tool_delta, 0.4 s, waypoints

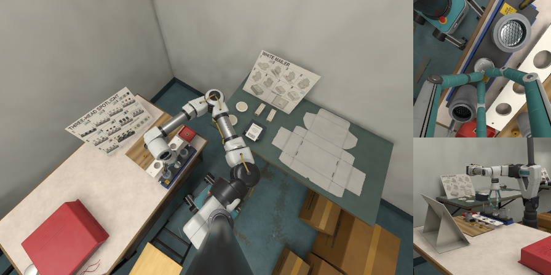R -197 883 163, 4 100 -2, -81 4 58, 8, tips 0 -4 198, 12 5 199, -13 5 199. Base. Camera 988, 0 93 36, 100 0 0

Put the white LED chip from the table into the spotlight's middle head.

R500499528500500500492t500503499i492497497m509498497 B500500500
